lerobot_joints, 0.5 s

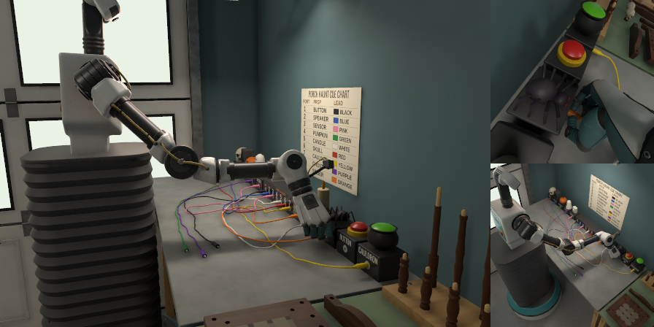R joints 40 17 52 -10 -74 89, 588 -467 16, 25 20 -95, -1 -98 -21, 2, tips 16 35 106, 19 58 108, 6 45 63, -10 43 56, -22 42 51. Torso joints 327. Base. Camera 107 -1334 419, 29 94 -19, 96 -29 -2
{"j1.pos": 40.1, "j2.pos": 17.5, "j3.pos": 51.6, "j4.pos": -10.0, "j5.pos": -74.0, "j6.pos": 89.3, "grip.pos": 2, "thumb_x.pos": 15.7, "thumb_y.pos": 35.0, "thumb_z.pos": 105.8, "index_x.pos": 18.6, "index_y.pos": 58.5, "index_z.pos": 108.5, "middle_x.pos": 6.4, "middle_y.pos": 44.7, "middle_z.pos": 62.6, "ring_x.pos": -9.9, "ring_y.pos": 42.8, "ring_z.pos": 55.9, "little_x.pos": -22.2, "little_y.pos": 41.9, "little_z.pos": 51.3, "t1.pos": 327.1, "forward.pos": 0.0, "left.pos": 0.0, "turn_left.pos": 0.0}

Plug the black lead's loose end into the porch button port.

{"j1.pos": 36.4, "j2.pos": 18.7, "j3.pos": 60.4, "j4.pos": -8.2, "j5.pos": -79.5, "j6.pos": 88.6, "grip.pos": 9, "thumb_x.pos": 17.1, "thumb_y.pos": 29.1, "thumb_z.pos": 106.7, "index_x.pos": 17.1, "index_y.pos": 64.4, "index_z.pos": 108.2, "middle_x.pos": 6.4, "middle_y.pos": 43.2, "middle_z.pos": 73.1, "ring_x.pos": -9.8, "ring_y.pos": 41.3, "ring_z.pos": 62.5, "little_x.pos": -21.9, "little_y.pos": 39.5, "little_z.pos": 57.1, "t1.pos": 327.0, "forward.pos": 0.0, "left.pos": 0.0, "turn_left.pos": 0.0}
